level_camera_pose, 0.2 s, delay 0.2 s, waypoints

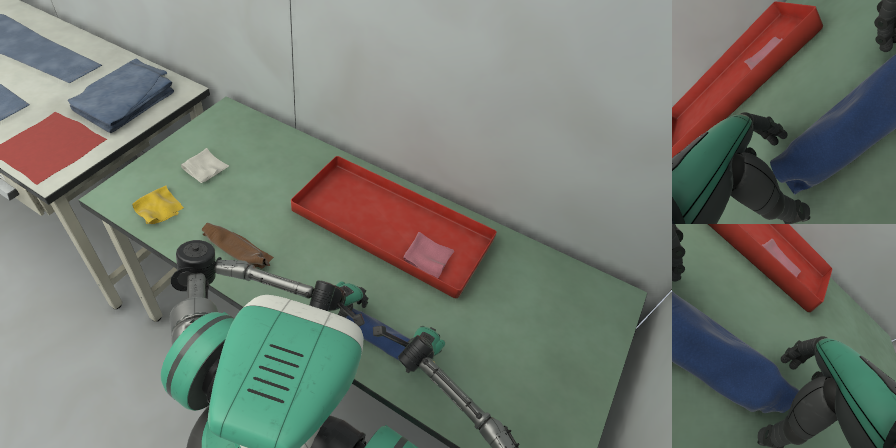R 248 1242 626, 0 100 1, 53 -1 85, 84, tips 15 -3 124, 24 96 125, 6 96 125, -10 40 66, -21 39 60. L 74 1244 745, 1 100 -1, -64 0 -77, 84, tips 15 3 124, 24 -96 125, 6 -96 125, -10 -40 66, -21 -39 59. Base. Camera 1274, 2 76 65, 100 -3 0
R562810407500600501553499585084t500500500i500500500m500500500r500500500l500500500 L518811436501600499436500423084t500500500i500500500m500500500r500500500l500500500 B500500500

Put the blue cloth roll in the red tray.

R562814406500600501551499586084r500500499 L518815436501600500435500424084l500500499
